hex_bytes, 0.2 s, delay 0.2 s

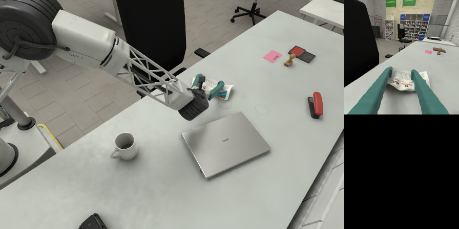R 233 752 807, 34 47 81, 92 3 -40, 94. Camera 1535, 3 79 61, 100 -4 0

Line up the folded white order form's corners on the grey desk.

7E67EE7E38667EB7B47C2
